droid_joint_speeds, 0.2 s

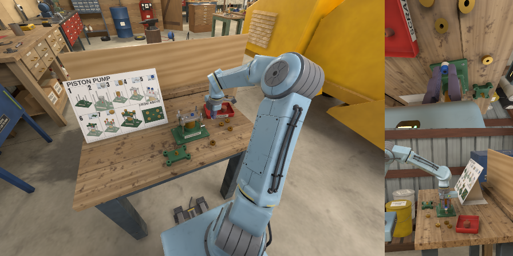R joints 53 33 47 99 -48 70 -105, 529 -177 90, 1 -1 -100, -100 0 -1, 14. Torso joints 381. Base. Camera 16 153 573, 67 -28 -69, -38 -92 0

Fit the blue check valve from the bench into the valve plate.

[0.00, -0.27, 0.14, -0.30, 0.07, 0.59, -0.33, 0.88, 0.001, 0.000, 0.000, 0.00]
